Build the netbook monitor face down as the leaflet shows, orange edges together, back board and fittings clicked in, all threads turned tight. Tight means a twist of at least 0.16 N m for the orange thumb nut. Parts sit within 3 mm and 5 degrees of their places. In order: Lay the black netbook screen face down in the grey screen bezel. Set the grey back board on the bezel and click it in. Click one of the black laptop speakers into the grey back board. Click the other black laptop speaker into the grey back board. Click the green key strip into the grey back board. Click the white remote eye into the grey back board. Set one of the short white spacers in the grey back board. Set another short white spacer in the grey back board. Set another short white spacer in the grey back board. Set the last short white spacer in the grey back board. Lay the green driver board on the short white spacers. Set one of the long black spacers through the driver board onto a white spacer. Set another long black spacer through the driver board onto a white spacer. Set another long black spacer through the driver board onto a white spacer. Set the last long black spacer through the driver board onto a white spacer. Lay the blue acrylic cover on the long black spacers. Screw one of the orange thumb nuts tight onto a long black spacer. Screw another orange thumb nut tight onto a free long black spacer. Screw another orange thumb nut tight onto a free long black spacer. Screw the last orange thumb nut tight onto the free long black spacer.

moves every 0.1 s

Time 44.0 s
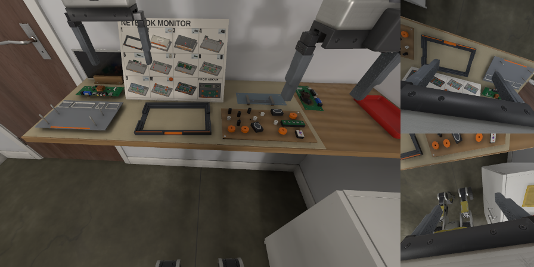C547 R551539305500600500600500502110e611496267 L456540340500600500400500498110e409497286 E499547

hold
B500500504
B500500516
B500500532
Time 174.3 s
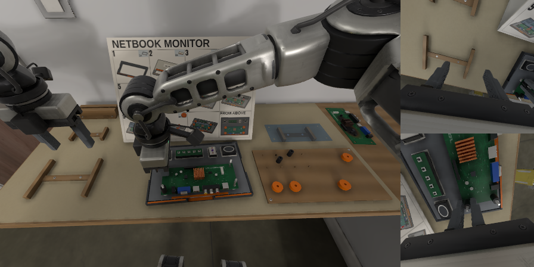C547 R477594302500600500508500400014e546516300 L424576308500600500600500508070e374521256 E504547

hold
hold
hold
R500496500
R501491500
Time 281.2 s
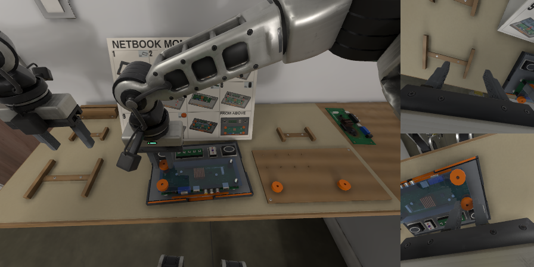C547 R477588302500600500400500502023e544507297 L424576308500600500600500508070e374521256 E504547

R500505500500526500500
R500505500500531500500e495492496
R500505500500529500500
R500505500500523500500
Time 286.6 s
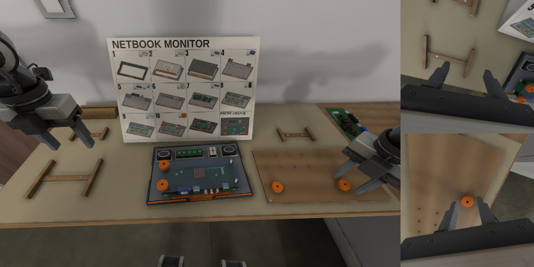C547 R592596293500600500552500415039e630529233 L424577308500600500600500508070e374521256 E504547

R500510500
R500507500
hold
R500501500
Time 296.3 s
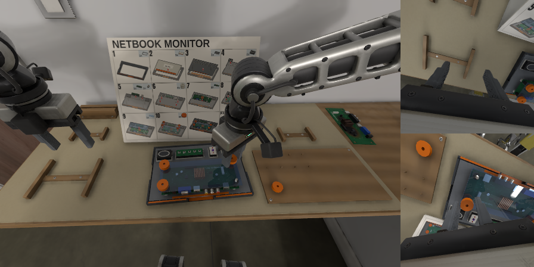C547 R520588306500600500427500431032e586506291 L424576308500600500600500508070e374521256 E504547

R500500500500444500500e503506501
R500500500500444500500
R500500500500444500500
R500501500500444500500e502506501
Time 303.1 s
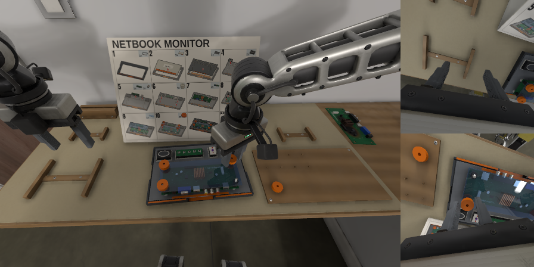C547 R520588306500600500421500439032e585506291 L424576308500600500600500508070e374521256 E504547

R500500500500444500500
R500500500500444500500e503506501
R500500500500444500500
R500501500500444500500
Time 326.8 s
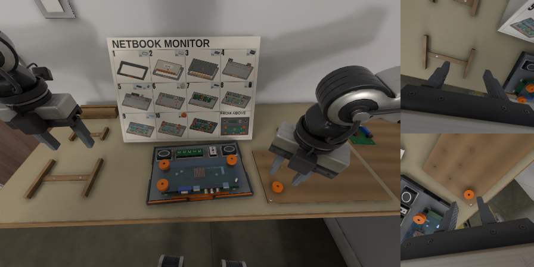C547 R549586293500600500585501447039e615514269 L424576308500600500600500508070e374521256 E504547

R503520498500489500500
R501517500
R500512500
R500506500500500500500
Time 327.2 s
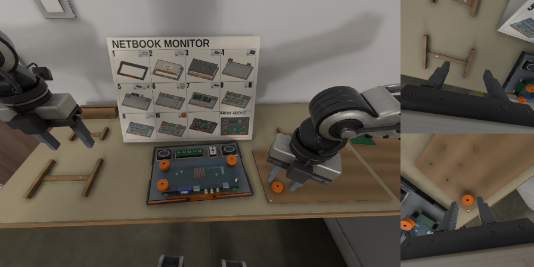C547 R549593292500600500588501453039e615518270 L424576308500600500600500508070e374521256 E504547

hold
hold
R500503500
R500506500
R500509500
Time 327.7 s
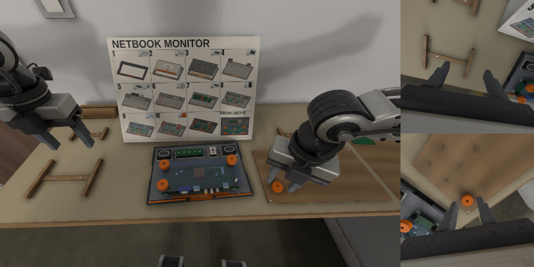C547 R549594292500600500588501453039e615519270 L424576308500600500600500508070e374521256 E504547

R500511500
R500510500
R500506500
R500503500
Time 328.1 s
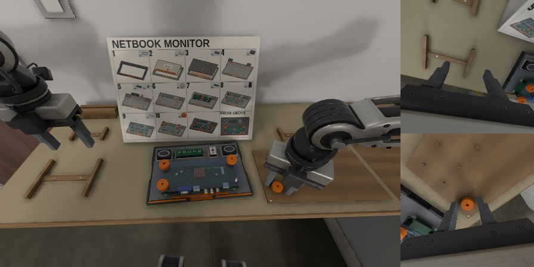C547 R549598292500600500588501453039e615520271 L424576308500600500600500508070e374521256 E504547

hold
hold
R500500499500500500481
hold
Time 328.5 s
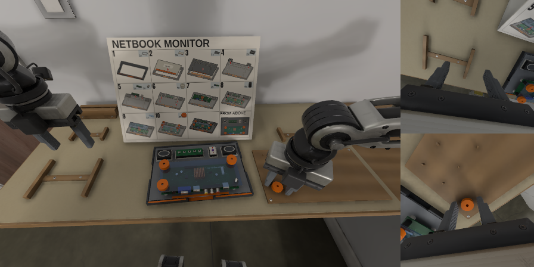C547 R549599292500600500588501453030e615521271 L424576308500600500600500508070e374521256 E504547

R500500500
R500500500500500500493
R500500500500500500490
R500500500500500500490
R500500500500500500490
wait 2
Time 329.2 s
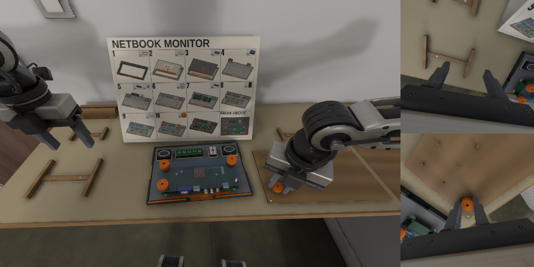C547 R549599292500600500588501453023e615521271 L424576308500600500600500508070e374521256 E504547

R500497500
R499493500
R497487500500496500500
R495483501500491499500
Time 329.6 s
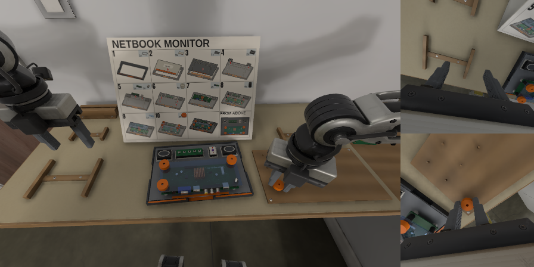C547 R548595292500600500590500456023e615519271 L424576308500600500600500508070e374521256 E504547

R490483501500483499500e492487507
R484485500500474500500e488487511
R480487500499467500500e485491515
R477488500499462500500e482492517
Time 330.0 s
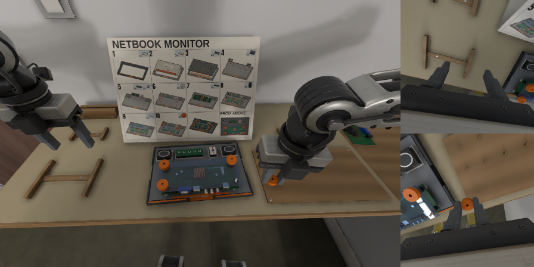C547 R541588292500600500600500497023e610515276 L424576308500600500600500508070e374521256 E504547

R476489500500460500500e481492517
R476489500500460501500e481492515
R476490500500460500500
R476490501500460500500
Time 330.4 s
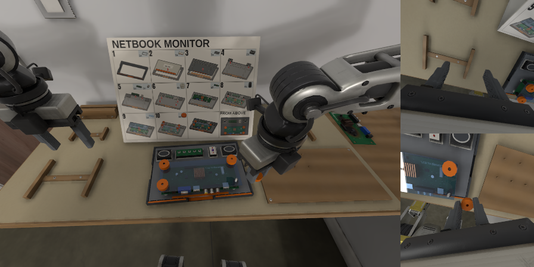C547 R530584292500600500584500554023e601511283 L424576308500600500600500508070e374521256 E504547

R477491500500461500500
R479492500500464501500
R483497500500472501500
R488502500500480500500
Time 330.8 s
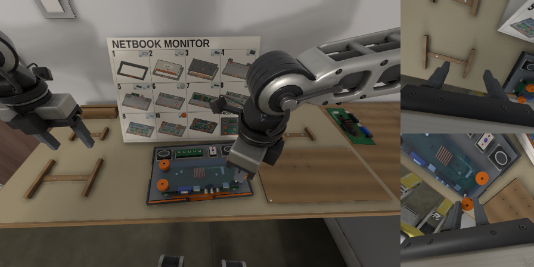C547 R522581292500600500550500587023e594511288 L424576308500600500600500508070e374521256 E504547

R494505500500489500500e492499504
R498505500e496500502
Re499502501
R500501500500500500500
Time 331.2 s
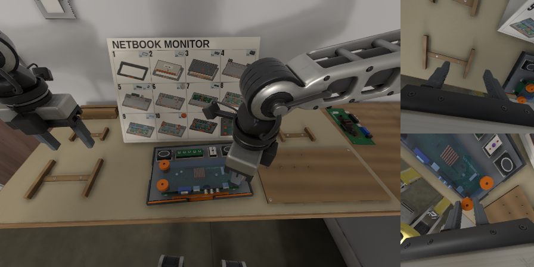C547 R521583292500600500544500590023e592512290 L424577308500600500600500508070e374521256 E504547

hold
hold
R500502500
R500505500
R500507500
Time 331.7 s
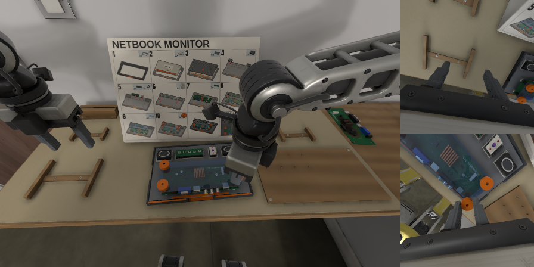C547 R521584292500600500544500590023e591513290 L424577308500600500600500508070e374521256 E504547

R500508500
R500508499
R500507500
R500505500
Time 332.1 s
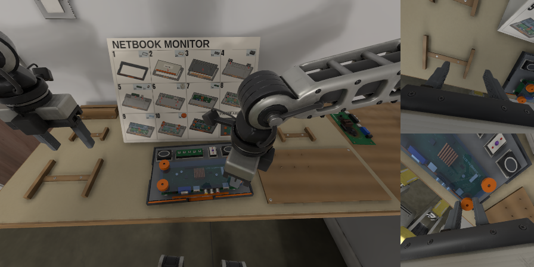C547 R521587292500600500544500590023e591514290 L424577308500600500600500508070e374521256 E504547

R500503500
hold
R500503500
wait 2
R500503500500513500500
R500503500500528500500e498497500
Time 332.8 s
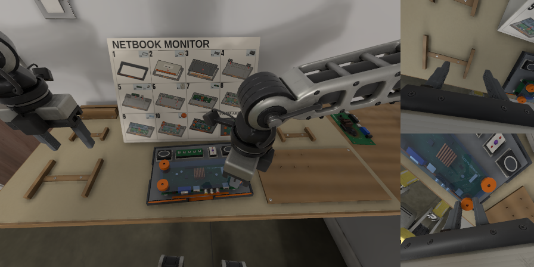C547 R521588292500600500550500586023e591515291 L424577308500600500600500508070e374521256 E504547

R500503500500542500500
R500503500500551500500
R499503500500556500500
R499503500500557500500e497495500
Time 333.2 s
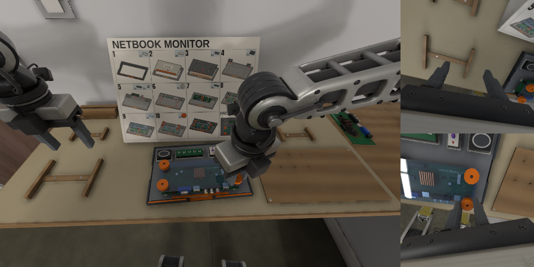C547 R521588292500600500594500533023e591513290 L424577308500600500600500508070e374521256 E504547

R499503500500557500500
R499503500500557500500
R499503500500557500500
R499503500500557500500e498494500
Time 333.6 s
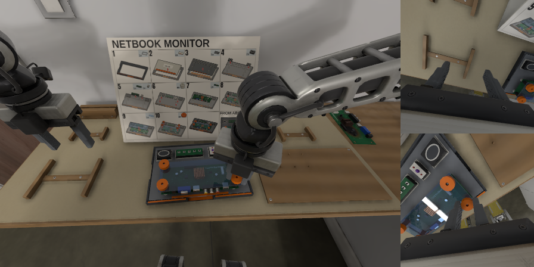C547 R521587292500600500588500452023e590511290 L424576308500600500600500508070e374521256 E504547

R499503500500557500500
R499503500500556500500
R499503500500556501500
R499503500500557501500e498494499
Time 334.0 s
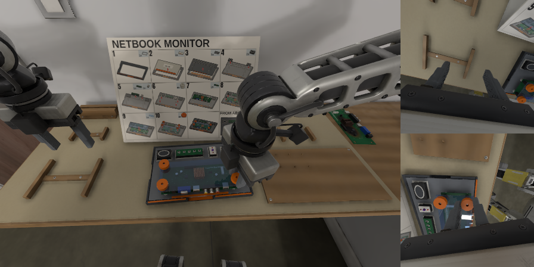C547 R521587292500600500524500403023e589509290 L424576308500600500600500508070e374521256 E504547

R499503500500557501500
R499503500500557500500
R499503500500557500500
R499502501500557500500e497494500
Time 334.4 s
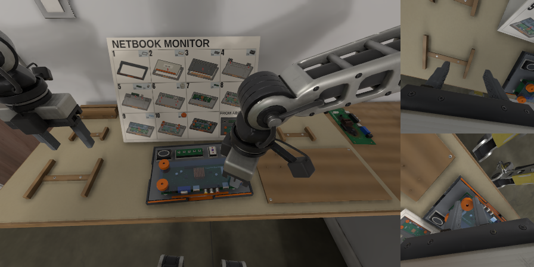C547 R521587292500600500444500417023e588507290 L424576308500600500600500508070e374521256 E504547

R499502501500557500500
R499502501500557500500
R499502501500557500500e496493499
R499502501501557500500
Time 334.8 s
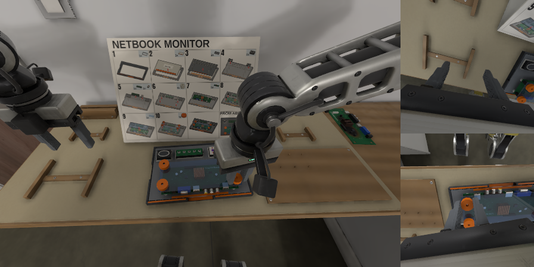C547 R521587292500600500401500486023e587504289 L424576308500600500600500508070e374521256 E504547

R499502501501557500500
R500502501500557500500
R500502501500557500500e495492499
R500502501500555500500
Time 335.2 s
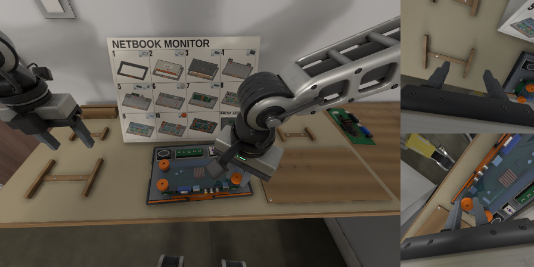C547 R521588292500600500424500564023e586501288 L424576308500600500600500508070e374521256 E504547

R500502501500547500500
R500502501500536500500
R500502501500521500500
hold
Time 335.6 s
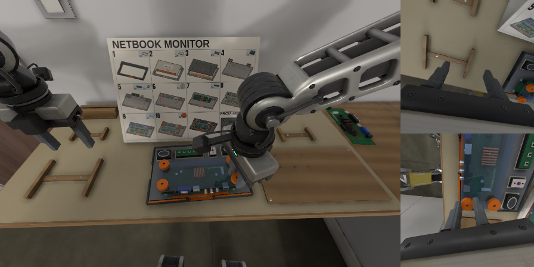C547 R521588292500600500466500594023e585499288 L424577308500600500600500508070e374521256 E504547

hold
hold
R500502500500500500510
R500502500500500500508
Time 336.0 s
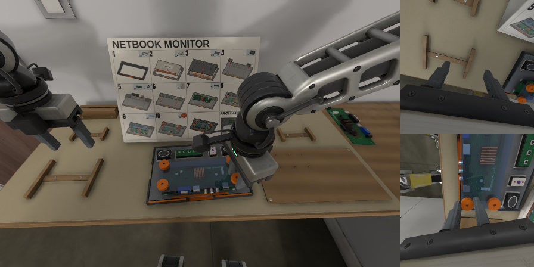C547 R521588292500600500467500594033e584499288 L424577308500600500600500508070e374521256 E504547

hold
R500500500
R500500500500493500500
R500500500500480500500
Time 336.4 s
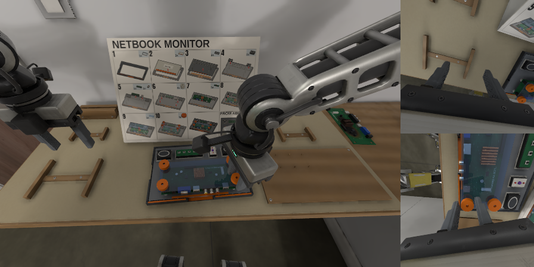C547 R521588292500600500464500593031e584499288 L424577308500600500600500508070e374521256 E504547

R500500501500466500500e502502500
R500500500500454500500
R500500500500447500500
R500500500500444500500
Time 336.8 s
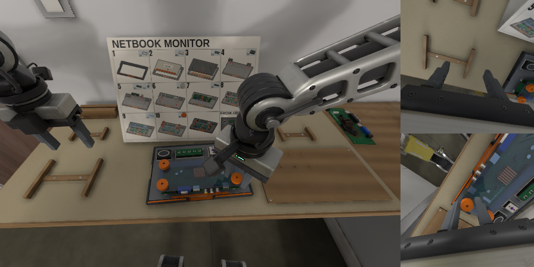C547 R521588292500600500416500553031e586501289 L424576308500600500600500508070e374521256 E504547

R500500500500444500500e504508502
R500500500500444500500
R500500500500444500500e503505501
R500500500500444500500
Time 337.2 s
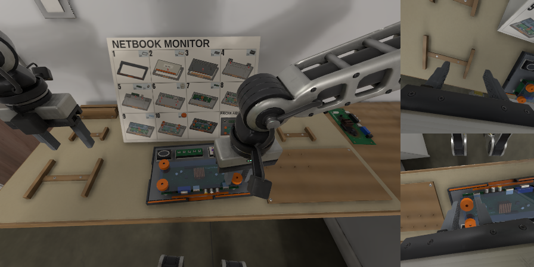C547 R521588292500600500404500473031e587504289 L424576308500600500600500508070e374521256 E504547

R500500500500444500500
R500501500500444500500e503506501
R500500500500444500500
R500500500500444500500
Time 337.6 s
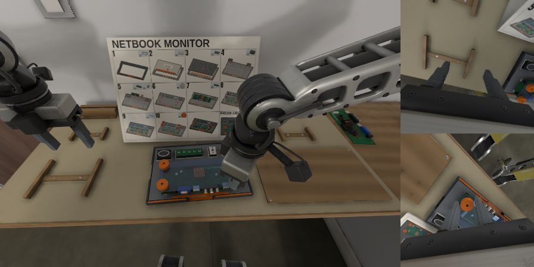C547 R521588292500600500455500411031e588507290 L424576308500600500600500508070e374521256 E504547

R500500500500444500500e502505501
R500500500500444500500
R500500500500444500500
R500500500500444500500e502504500
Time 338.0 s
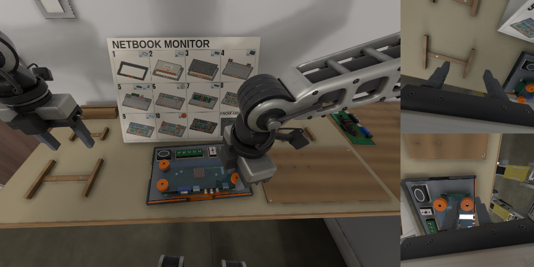C547 R521588292500600500536500407031e590510290 L424577308500600500600500508070e374521256 E504547

R500500500500443500500
R500500500500443500500
R500500500500444500500e501502500
R500500500500444500500
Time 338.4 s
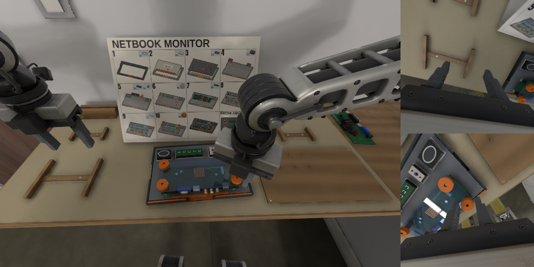C547 R521588292499600500594501465031e590511290 L424576308500600500600500508070e374521256 E504547

R500500500500444499500
R500501500500444499500
R500500500500444500500e501502500
R500500500500444500500
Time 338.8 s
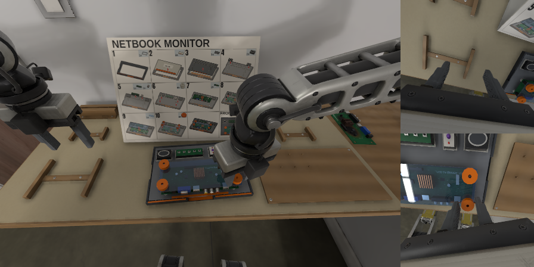C547 R521588292500600500589500546031e590513290 L424576308500600500600500508070e374521256 E504547

R500500500500450500500
R500500500500459500500
R500500500500472500468
hold
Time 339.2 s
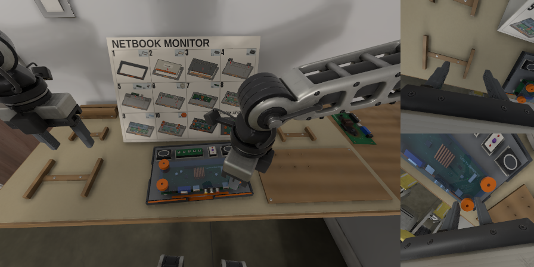C547 R521588292500600500546500589024e591515291 L424576308500600500600500508070e374521256 E504547

R500500500500497500500
hold
R500500500500507500500
R500500500500520500500e498496500
